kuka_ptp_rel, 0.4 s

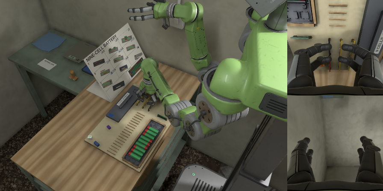R joints -4 -6 58 109 146 98 61, 612 -183 549, 98 0 -18, 0 100 0, 126, tips 18 -74 147, 18 74 147, -18 74 147, -18 -74 147. L joints -35 19 23 58 130 128 -12, 504 -71 63, 0 8 -100, 100 0 0, 22, tips 18 22 131, 18 -16 131, -18 -16 131, -18 16 131. Torso joints 814. Base. Camera 51 703 1120, 35 -57 -75, -85 -52 0

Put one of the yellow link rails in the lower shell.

R: PTP_REL {A1 -0.05, A2 -0.06, A3 0.06, A4 0.08, A5 -0.08, A6 0.07, A7 -0.03}
L: PTP_REL {A1 -1.21, A2 8.53, A3 -6.63, A4 -6.22, A5 7.73, A6 -9.08, A7 7.06}
L: GRIP(15.1)
L: SET_thumb({thumb_x 0.0, thumb_y 1.4, thumb_z -1.4})
L: SET_index({index_x 0.0, index_y 2.2, index_z -2.0})
L: SET_middle({middle_x 0.0, middle_y 3.0, middle_z -2.0})
L: SET_ring({ring_x 0.0, ring_y -2.4, ring_z -1.9})
